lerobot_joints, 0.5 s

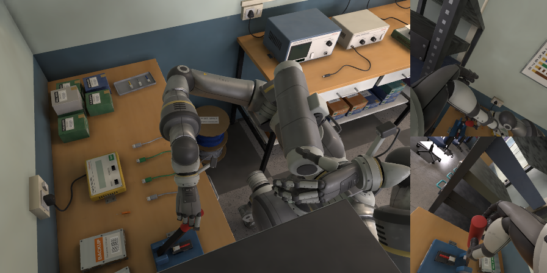R joints 136 29 -89 108 99 -49 3, 607 83 239, 8 13 -99, 21 97 14, 21, tips 13 16 91, 14 62 92, 5 36 62, -9 34 55, -18 33 50. L joints 148 64 -29 137 92 -98 135, 437 167 546, 54 -79 -30, -83 -55 -7, 81, tips 13 10 103, 18 -89 104, 3 -89 105, -11 -90 102, -24 -88 86. Torso joints 128. Camera 690 371 1004, -22 -57 -79, -93 36 1
{"right_j1.pos": 136.1, "right_j2.pos": 29.4, "right_j3.pos": -88.7, "right_j4.pos": 108.5, "right_j5.pos": 99.4, "right_j6.pos": -48.8, "right_j7.pos": 2.9, "right_grip.pos": 26, "right_thumb_x.pos": 13.2, "right_thumb_y.pos": 16.0, "right_thumb_z.pos": 90.6, "right_index_x.pos": 13.7, "right_index_y.pos": 62.3, "right_index_z.pos": 91.5, "right_middle_x.pos": 5.4, "right_middle_y.pos": 36.4, "right_middle_z.pos": 62.5, "right_ring_x.pos": -8.5, "right_ring_y.pos": 33.6, "right_ring_z.pos": 55.1, "right_little_x.pos": -17.5, "right_little_y.pos": 32.9, "right_little_z.pos": 49.8, "left_j1.pos": 148.1, "left_j2.pos": 63.6, "left_j3.pos": -28.9, "left_j4.pos": 136.5, "left_j5.pos": 92.3, "left_j6.pos": -97.7, "left_j7.pos": 134.7, "left_grip.pos": 100, "left_thumb_x.pos": 12.6, "left_thumb_y.pos": 10.3, "left_thumb_z.pos": 103.3, "left_index_x.pos": 17.8, "left_index_y.pos": -89.0, "left_index_z.pos": 104.3, "left_middle_x.pos": 3.3, "left_middle_y.pos": -89.5, "left_middle_z.pos": 105.3, "left_ring_x.pos": -10.6, "left_ring_y.pos": -90.1, "left_ring_z.pos": 102.1, "left_little_x.pos": -23.6, "left_little_y.pos": -87.9, "left_little_z.pos": 85.7, "t1.pos": 127.6}

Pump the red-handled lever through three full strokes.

{"right_j1.pos": 128.2, "right_j2.pos": 33.5, "right_j3.pos": -96.9, "right_j4.pos": 132.4, "right_j5.pos": 56.6, "right_j6.pos": -41.4, "right_j7.pos": 29.4, "right_grip.pos": 19, "right_thumb_x.pos": 13.9, "right_thumb_y.pos": 19.6, "right_thumb_z.pos": 89.6, "right_index_x.pos": 14.5, "right_index_y.pos": 56.1, "right_index_z.pos": 90.0, "right_middle_x.pos": 5.4, "right_middle_y.pos": 36.4, "right_middle_z.pos": 60.9, "right_ring_x.pos": -8.5, "right_ring_y.pos": 33.6, "right_ring_z.pos": 54.7, "right_little_x.pos": -17.9, "right_little_y.pos": 33.0, "right_little_z.pos": 49.4, "left_j1.pos": 148.0, "left_j2.pos": 63.6, "left_j3.pos": -29.0, "left_j4.pos": 136.6, "left_j5.pos": 92.2, "left_j6.pos": -97.6, "left_j7.pos": 134.7, "left_grip.pos": 100, "left_thumb_x.pos": 12.6, "left_thumb_y.pos": 10.3, "left_thumb_z.pos": 103.3, "left_index_x.pos": 17.8, "left_index_y.pos": -89.0, "left_index_z.pos": 104.3, "left_middle_x.pos": 3.3, "left_middle_y.pos": -89.5, "left_middle_z.pos": 105.3, "left_ring_x.pos": -10.6, "left_ring_y.pos": -90.1, "left_ring_z.pos": 102.1, "left_little_x.pos": -23.6, "left_little_y.pos": -87.9, "left_little_z.pos": 85.7, "t1.pos": 127.7}
